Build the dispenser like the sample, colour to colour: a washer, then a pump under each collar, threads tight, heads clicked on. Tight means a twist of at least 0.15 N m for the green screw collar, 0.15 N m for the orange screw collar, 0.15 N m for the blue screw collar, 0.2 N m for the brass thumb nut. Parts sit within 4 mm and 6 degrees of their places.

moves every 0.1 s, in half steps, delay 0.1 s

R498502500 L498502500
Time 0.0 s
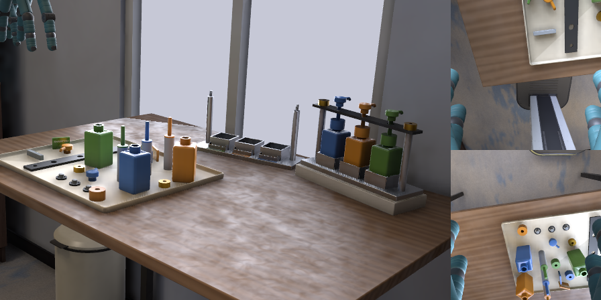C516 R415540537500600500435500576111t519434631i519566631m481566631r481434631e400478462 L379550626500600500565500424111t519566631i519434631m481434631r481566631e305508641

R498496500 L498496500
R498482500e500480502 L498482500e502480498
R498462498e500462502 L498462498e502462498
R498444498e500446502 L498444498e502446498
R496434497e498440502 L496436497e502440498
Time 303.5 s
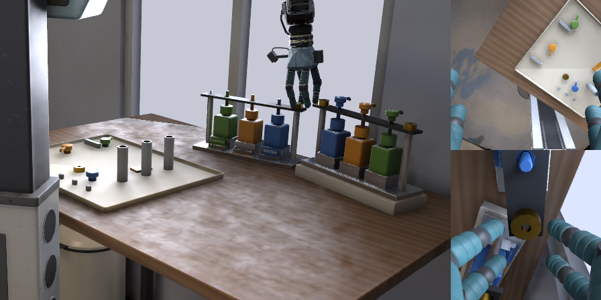C516 R555582639514599493546500589036t519474631i519526631m481527631r481473631e529497575 L384511648500600500600500492111t519566631i519434631m481434631r481566631e320468606

hold
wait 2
Rt500505500i500495500m500495500r500505500
hold
Ri500495500m500495500r500505500
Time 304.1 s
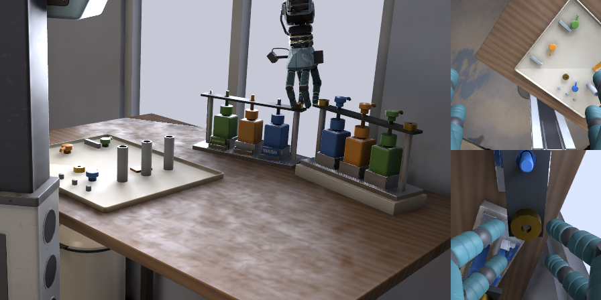C516 R555582639514599493546500589030t519477631i519523631m481524631r481476631e529497575 L384511648500600500600500492111t519566631i519434631m481434631r481566631e320468606

Rt500504500i500495500m500495500r500505500
Rt500504500i500495500m500495500r500505500
Rt500504500i500499500m500495500r500505500
Rt500499500i500501500m500495500r500505500
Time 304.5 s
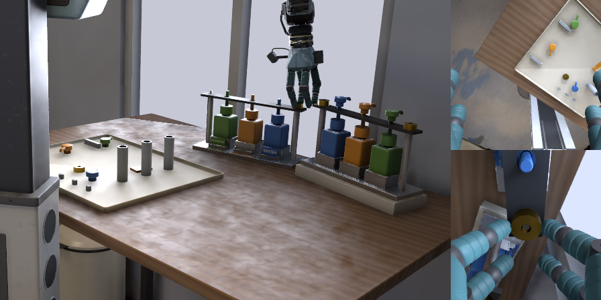C516 R555582639514599493546500589024t519480631i519520631m481518631r481482631e529497575 L384511648500600500600500492111t519566631i519434631m481434631r481566631e320468606

Rm500495500r500505500
Rm500495500r500505500
Rm500495500r500505500
Rm500495500r500505500
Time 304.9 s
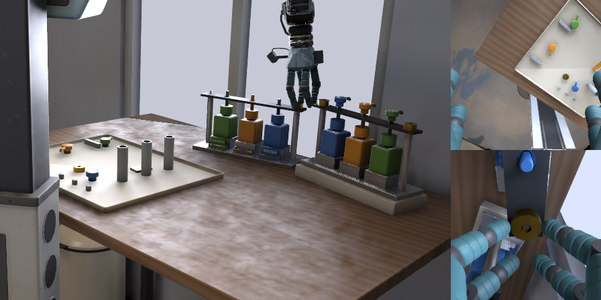C516 R555582639514599493546500589026t519479631i519522631m481513631r481487631e529497575 L384511648500600500600500492111t519566631i519434631m481434631r481566631e320468606

Rm500495500r500505500
Rm500495500r500505500
Rm500495500r500505500
Ri500499500m500498500r500503500
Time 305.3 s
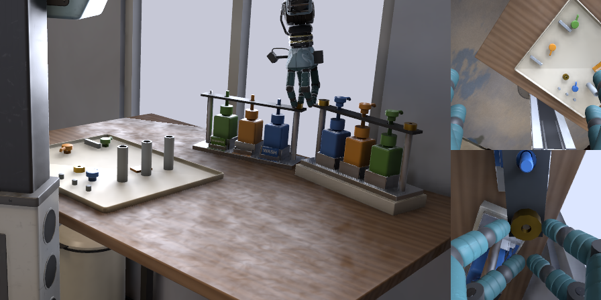C516 R555582639514599493546500589026t519479631i519522631m481507632r481493631e529497575 L384511648500600500600500492111t519566631i519434631m481434631r481566631e320468606

Rt500504499i500493498m500495497r500504498
Rt500508498i500488496m500490495r500509495
Rt500508498i500487496m500489495r500511495
R495500495500524500500m500489495r500510495
R491500491500564500500
R488500488500604500500e485500520
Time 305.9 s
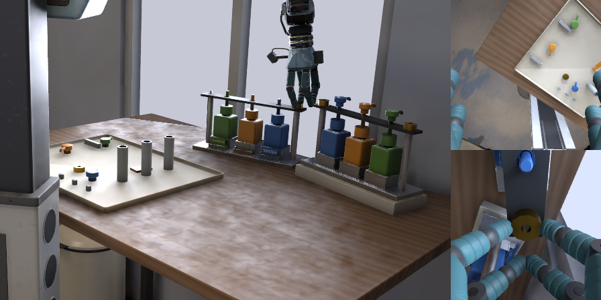C516 R555582639514599492550500586021t519481631i519519631m481506631r481494630e529497575 L384511648500600500600500492111t519566631i519434631m481434631r481566631e320468606

R484500487500628500500
R482498487500636498500
R479500491500638498500
R479500495500640498500
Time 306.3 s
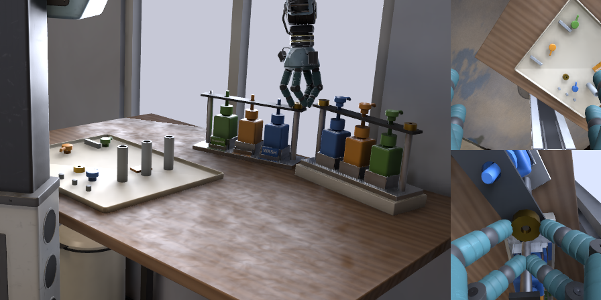C516 R553582637506599485593500536021t519482631i519519631m481506631r481494630e527498578 L384511648500600500600500492111t519566631i519434631m481434631r481566631e320468606

R478500497500640500500
R478500501500640500500
R479500505500640500500
R481500507500640500500
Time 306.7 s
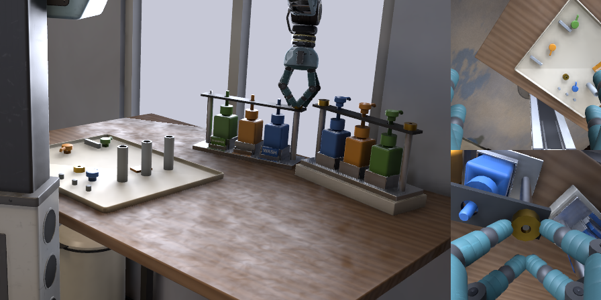C516 R550582637494599485592500462021t519482631i519519631m481506631r481494630e526499579 L384511648500600500600500492111t519566631i519434631m481434631r481566631e320468606

R484500512500642500500e503496492
R486498514500642500500e506488491
R490498515500642498500e510486487
R494500515500640500500
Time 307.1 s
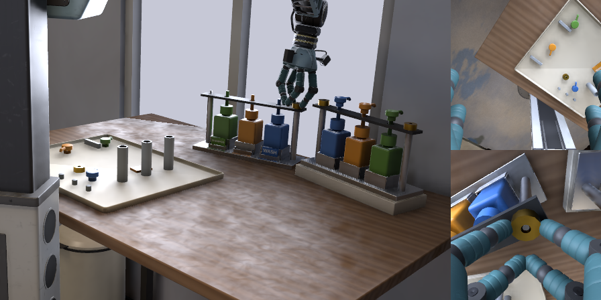C516 R547582639486599494539500408021t519482631i519519631m481506631r481494630e528498577 L384510648500600500600500492111t519566631i519434631m481434631r481566631e320468606

R497500518500640500500
R501498516500640500500
R504498515500640500500
R508498513500640500500
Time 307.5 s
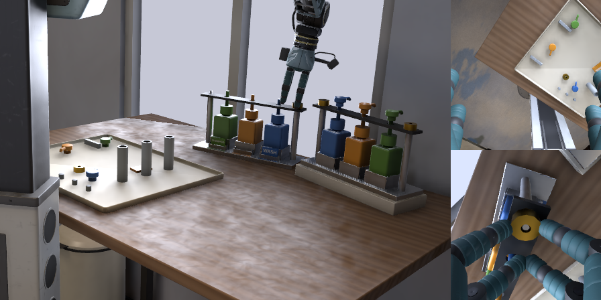C516 R547582643485599505465500406020t519482631i519519631m481506631r481494630e530497573 L384511648500600500600500492111t519566631i519434631m481434631r481566631e320468606

R510500512502642500500
R509500507500618500500
R505498505500578500500
R502498500500538500500
